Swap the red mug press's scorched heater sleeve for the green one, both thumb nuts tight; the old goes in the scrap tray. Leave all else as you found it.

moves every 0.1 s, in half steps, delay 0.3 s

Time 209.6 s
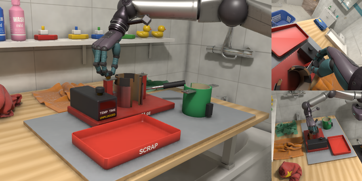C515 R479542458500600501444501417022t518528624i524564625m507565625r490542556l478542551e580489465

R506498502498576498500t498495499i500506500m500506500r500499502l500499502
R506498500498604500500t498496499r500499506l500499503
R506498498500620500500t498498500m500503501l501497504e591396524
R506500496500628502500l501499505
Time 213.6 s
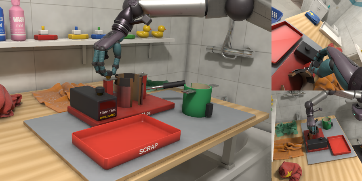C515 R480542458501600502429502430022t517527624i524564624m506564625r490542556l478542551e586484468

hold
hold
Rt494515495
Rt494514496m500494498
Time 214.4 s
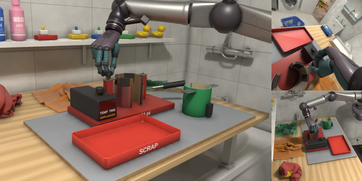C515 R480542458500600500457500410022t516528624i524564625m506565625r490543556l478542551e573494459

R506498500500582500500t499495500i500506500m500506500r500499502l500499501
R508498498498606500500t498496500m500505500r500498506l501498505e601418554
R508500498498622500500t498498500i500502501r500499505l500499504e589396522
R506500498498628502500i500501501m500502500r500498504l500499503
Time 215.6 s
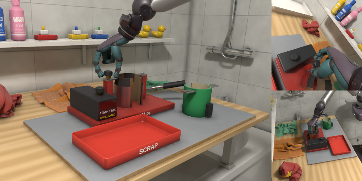C515 R480543457502600499411502545037t515521624i524572626m506573625r490540566l478540558e585452440

R498492500504636500500l501499501
R500494498504636500500
R502496496502632498500t500504500i500494500m500495500
R502498494502618498500
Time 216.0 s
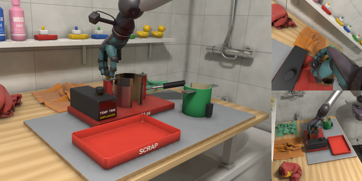C515 R480542459500600499465501594037t515521624i524572626m506573625r490540566l478540559e573454421

R502498494502600498500t500504500i500494500m500495500
R504500492500564498500t500499500i500495500m500495500
R506500494500528498500t500501500i500498500m500499500
R506498496500484498500t500507499i499496499m500497499r500501499l500500499
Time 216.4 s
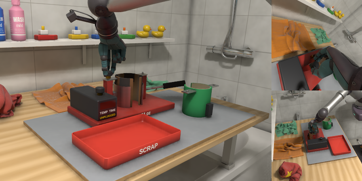C515 R479541459499600500533500594028t515524624i524567626m506568625r490540566l479539560e559472416

R506498496500448500500t501514497i499494498m500494498r500500497l500500497e536426503
R504496498500412500500t501516496i499492497m500492497l501500497
R506496498500388500500i499492497r500500497
R506496498500372500500t500515496i499491497m500492497r500500497l501501497
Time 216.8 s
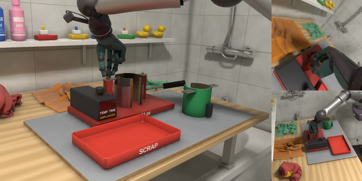C515 R479542458500600500535500594023t516527624i524564625m506566625r490540565l479539559e558474416

R506496498500366500500i499492498
R506496498500366500500r500500497
R506498498500366502500r500500497l500500498e580458598
R506498498500370502500
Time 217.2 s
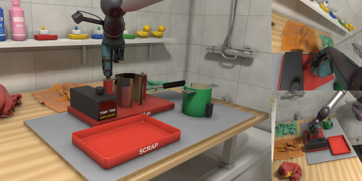C515 R479542458501600500469500595022t516527624i524563625m506565625r490540561l479540555e572455420

R506498498500376502500t499515496r500501497l500500498
R504498500500380502500
R504498500498382502500
R502496502498382502500i498491497r499501499l500501499
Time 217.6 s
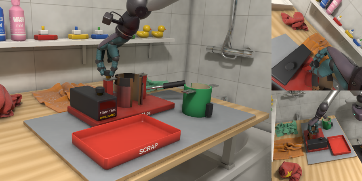C515 R479542458501600500417501556021t517528624i524563625m506565625r490540559l479540553e581450431

R502494504498378502500
R502494506496374502500
R502494506496370502500i499492498r500502499l500501499
R502496506496372502500
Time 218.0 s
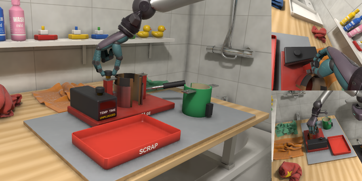C515 R480542458502600502401502484021t515528624i524562625m506565625r490541557l478541552e591466462

R502496504496386502500
R502496504496410502500t499510498i499495499m500496499
R502496502496446502500t499502500i499499500m500499500r500499500
R502496502498484500500t498498500i500501500m500502500
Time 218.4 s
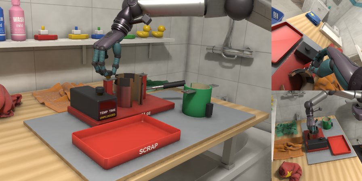C515 R479541458501600502430502429022t517527624i524563625m506564625r490543556l478542551e585483467

R504498502500526500500t497496500i500503500m500505500e531490527
R504498502500564500500t497494499i500508499m500507500r500499502l500499501
R506498500500596500500t498495499i499509499m500506500r500499504l500498504
R506498498500618500500t499498500l500499503
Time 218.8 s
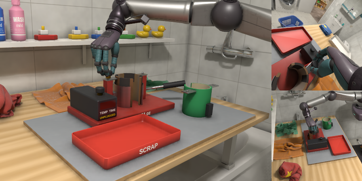C515 R479541458500600500453500412025t518525625i524564626m506565625r490542556l478542551e574493460

R506498498498626502500i500502500m500502500r500499506l501499505
R506500498498628502500t499501500
R506502498500624502500t499501500r500500504e508360406
R504502500500620502500r500500502l500500502
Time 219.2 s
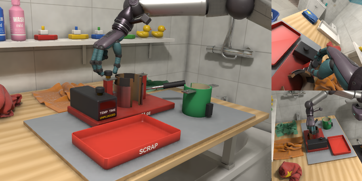C515 R479541458501600501410502456038t516520624i523573625m506572625r490541560l478540555e589477467

R504498502500618502500r500500502
R502494504502618504500r500500502l500500502
R502490504502622502500
R500488504504628502500
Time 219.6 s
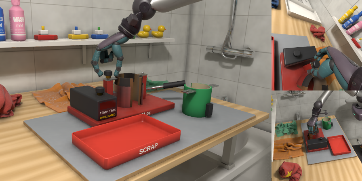C515 R480542457502600500401502515037t515521624i524573625m506572625r490540564l478539558e590460456

R500488504504632502500e423524386
R500490500504634502500
R500494500504636500500
R502496498504636498500t500501500
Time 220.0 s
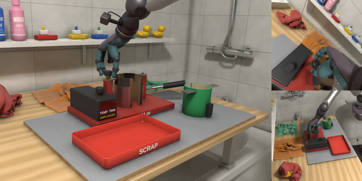C515 R480542458501600498434502575037t515521624i524573625m506572625r490540566l478539559e580450430

R502498494502626498500t500505500i500491500m500496500
R502498492502610498500
R504498492500578498500t500504500i500496500m500496500
Rt500499500i500497500m500496500
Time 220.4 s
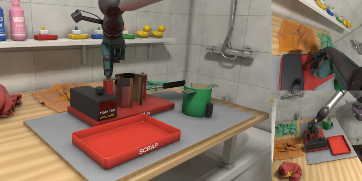C515 R479541459499600500505501600036t515521624i524572625m506572625r490540566l478539559e567460418

R506498496500500498500m500496500
R506498498500462500500m500499500
R506498498500424500500t501507499i499498499m500498499r500500499e552398503
R504498498500396500500t501514497i499496498m500496498r500500497l501500498
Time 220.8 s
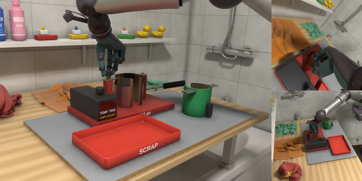C515 R479541458500600500545500589027t515525624i524565625m506567625r490540566l478539559e556478416

R504498496500378500500t502518496i499493498m500493498
R506496496500370500500t500516496m500494498r500500497l501500497
R506496498500366500500i499493498m500493498r500500497
R506498500500364502500i499492498l500500498e582448588
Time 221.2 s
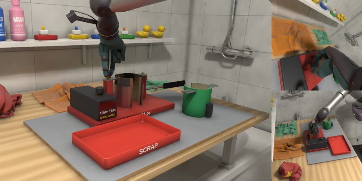C515 R479541458500600500504500600023t516527624i524564625m506566624r490540564l479539558e563465416

R506498500500368502500r500500497l500500498
R506498500500374502500t499515496l500500498
R504498500500380502500r500500497l500501498
R504498500500382502500
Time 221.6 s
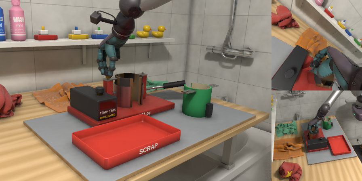C515 R479541458501600500434501575022t517528624i524563625m506565625r490540561l479540555e577451424

R502496502498382502500t499514496r500501498l500501498e550612669
R502496504498380502500
R502494506496376502500
R502494506496372502500i498495498r499501499l500501499
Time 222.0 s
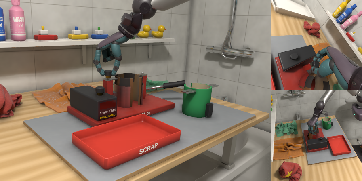C515 R480542458502600501401501516021t515528624i524563625m506566625r490540558l479540553e588454447

R502496506496370502500
R502496506496380502500
R502496504496396502500t498517495i499494498m500495498r500501499
R502496504496430502500
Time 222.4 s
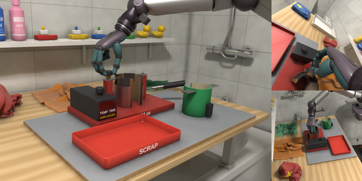C515 R480541458501600502414502449022t516527624i524562625m506565625r490541557l478541552e590476467

Rt495516495r500501499
R502496502498486500500
hold
hold
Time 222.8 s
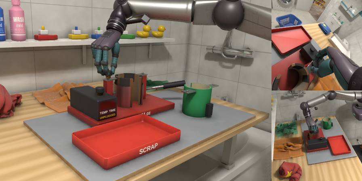C515 R480541458500600501453501412022t519527624i524563625m506564625r490542556l478542551e575492462

hold
Rt497508498i499496499m500497499
R500496502500506500500t500501500i500499500m500499500
R500496502500530500500t500498500i500502500m500502500
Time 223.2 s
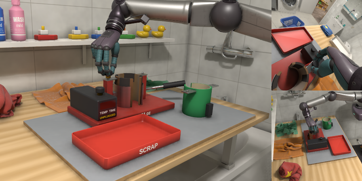C515 R480541458500600500456500410022t518528624i524564625m506565625r490543556l478542551e573493459

R502496502500558500500t500496500i500504500m500504500e569466554
R504498502498590500500t498496500i500507500m500506500r500499502l500499501
R506498500498612502500t497496500i500508500m500505501r500499504l501498503
R506498498498624502500t497498500i500505500m500504500l501497504
R508500496500628502500i500501500m500502500r500499506l501499505
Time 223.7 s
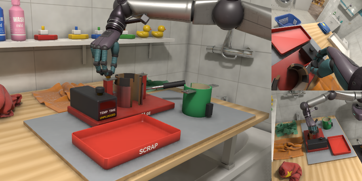C515 R479541458501600501445501417027t519524625i524566625m507566625r490543556l478542551e577490463

R506502498500626502500
R506502500500622502500r500499505l500500503
R504498502500618502500
R504494504500618502500l500500502e448416339
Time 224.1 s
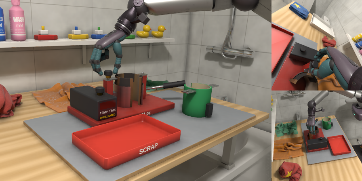C515 R479541458501600501405501468036t516521624i524573625m507572625r490541561l479539555e591473466

R502490504502620502500r500500501
R500490504504626502500
R498490504504630502500
R498492502504634502500e420544404
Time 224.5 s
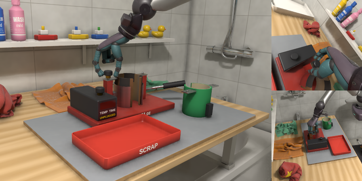C515 R480542457502600499406502535036t516521624i524572625m507572625r490540565l478539558e586453444

R500492500504634500500e414572430
R502494498504636500500e409598450
R502496496504630498500t499505500i500495500m500496500
R502498494502614498500
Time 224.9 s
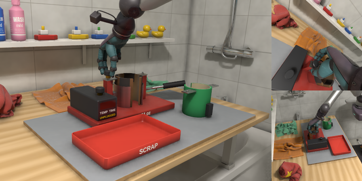C515 R479541458500600498461502592036t516521624i524572625m507572625r490540566l478539559e572455420

R504500492500590498500t500505500i500495500m500496500
R506500492500554498500t501500500i500495500m500496500
R506500494500514498500t500499500m500496500
R504498498500472498500t500502500i499500500m500499500
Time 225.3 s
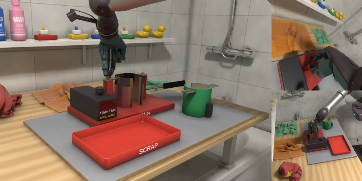C515 R479541459499600500524500597030t515524625i524568625m507569625r490540566l478539559e561469417

R504498498500436500500t500510498i499498499m500497499r500500499l500500499
R504498498500404500500t501516496i499495498m499495498r500500497l501500497
R506498498500382500500i499494498
R506496498500372500500t500511497i499495499r500500497e587394540
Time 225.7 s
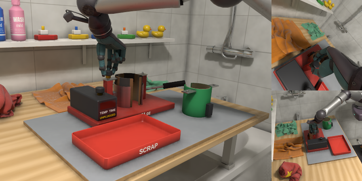C515 R479541458500600500540500591026t515525625i524565625m507567625r490540566l478539559e557476416

R506496498500366500500t500512497m500495498r500500497l501500498
R506496500500366500500t499514496i499494498m500494497l500500498
R506498500500366502500t499515496r500500497l500500498
R506498500500372502500t498516496i499492498m500492498r500500497l500500498
